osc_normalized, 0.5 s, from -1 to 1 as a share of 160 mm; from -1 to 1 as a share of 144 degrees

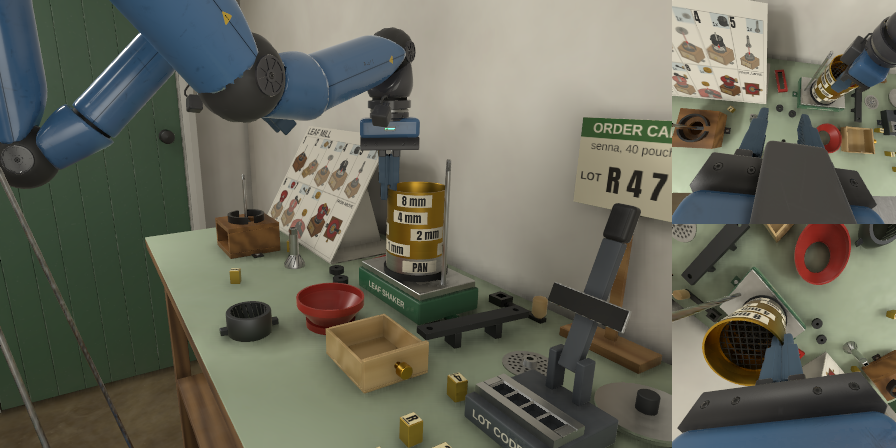R 598 28 194, 0 0 -100, -86 51 0, 4. L 470 181 306, 68 -5 -74, -9 -100 -1, 44. Base. Camera 147 -641 361, 45 85 -27, 88 -47 -2

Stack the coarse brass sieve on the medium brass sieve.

[0.002, 0.000, -0.003, 0.000, 0.000, 0.000, 0.45, 0.000, 0.000, 0.000, 0.000, 0.000, 0.000, 0.07, 0.000, 0.000, 0.000]
